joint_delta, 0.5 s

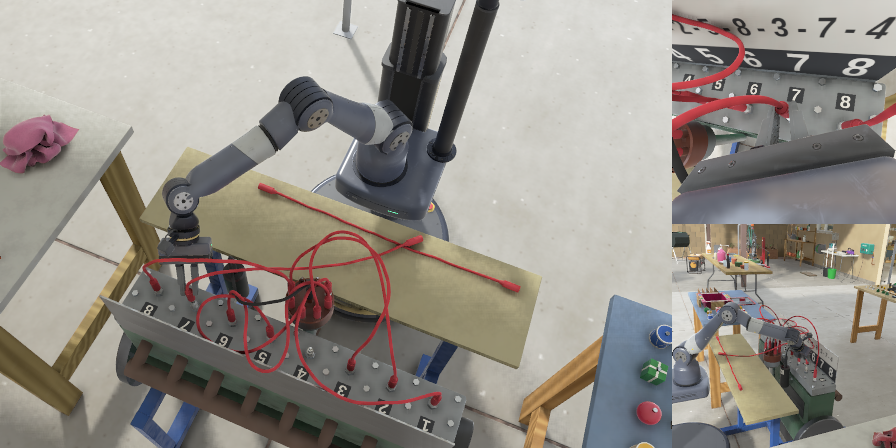R joints 33 50 50 38 61 -71, 683 -257 124, 58 27 -77, 42 -91 0, 16. Torso joints 375. Base. Camera 1100 217 1419, -47 -15 -87, -37 93 4

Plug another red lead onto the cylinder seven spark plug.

R501506513507486487484 B500500500
